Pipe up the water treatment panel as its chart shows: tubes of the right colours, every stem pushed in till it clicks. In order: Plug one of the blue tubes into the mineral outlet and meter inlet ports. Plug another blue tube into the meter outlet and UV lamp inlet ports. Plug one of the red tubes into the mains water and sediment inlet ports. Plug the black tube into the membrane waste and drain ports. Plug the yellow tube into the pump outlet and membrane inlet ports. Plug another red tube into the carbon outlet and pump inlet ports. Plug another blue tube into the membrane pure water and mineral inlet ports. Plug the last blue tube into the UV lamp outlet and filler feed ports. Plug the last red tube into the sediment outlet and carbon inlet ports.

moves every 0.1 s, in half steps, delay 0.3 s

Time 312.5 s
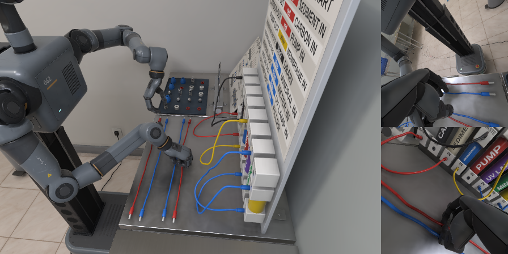C542 R486698411500600500599500487000t517534608i524551610m506544575r487540567e389662362 L462658464542590494578467554029t517476624i526430624m506431625r485430621e413609549

Rt502514493i499488491m500500497r500500497
Rm500500497r500500497
Rm500500497r500500497
Rm500500497r500500497
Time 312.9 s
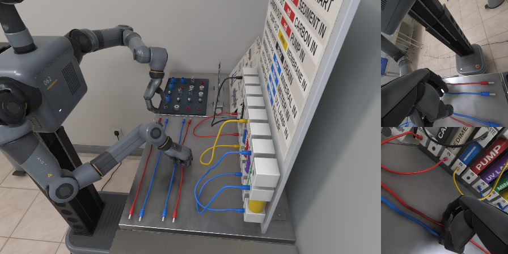C542 R486698411500600500599500487000t517534608i524550609m506544572r487540564e389662362 L462658463542590494578467554029t517476624i526430624m506431625r485430621e413609549

Rm500500497r500500497
Rm500500497r500500497
Rm500500497
Rm500500497r500501498
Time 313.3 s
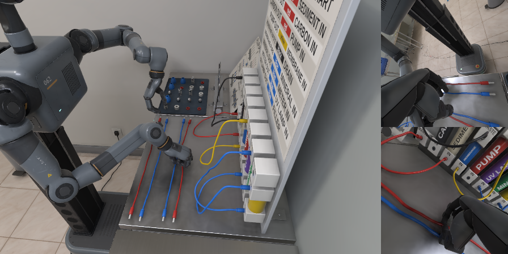C542 R486698411500600500599500487000t517535608i524550609m506544569r487540561e389662362 L462658463542590494578467554029t517476624i526430624m506431625r485430621e413609549

hold
R500498500m500501498r500501499
R500488500r500501499
R500466500501500497500r500501499
